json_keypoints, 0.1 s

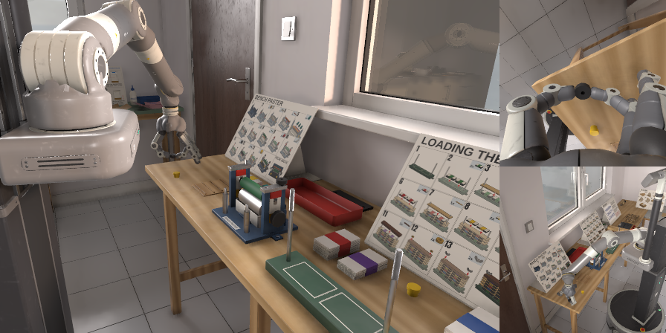R 241 685 30, 0 0 -100, 98 -20 0, 22, tips 0 -24 157, 30 102 173, 0 22 160, -30 102 173. Base. Camera 236 -723 463, 21 92 -32, 98 -22 2
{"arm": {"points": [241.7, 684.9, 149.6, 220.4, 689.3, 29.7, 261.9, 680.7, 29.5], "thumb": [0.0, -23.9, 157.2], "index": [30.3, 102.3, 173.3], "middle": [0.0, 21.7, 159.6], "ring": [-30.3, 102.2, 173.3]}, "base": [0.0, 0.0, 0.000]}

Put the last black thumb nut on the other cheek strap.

{"arm": {"points": [242.9, 685.1, 152.4, 228.8, 687.7, 32.4, 255.5, 682.2, 32.3], "thumb": [0.0, -19.7, 155.9], "index": [30.3, 99.4, 174.9], "middle": [0.0, 14.9, 156.3], "ring": [-30.3, 99.3, 174.9]}}
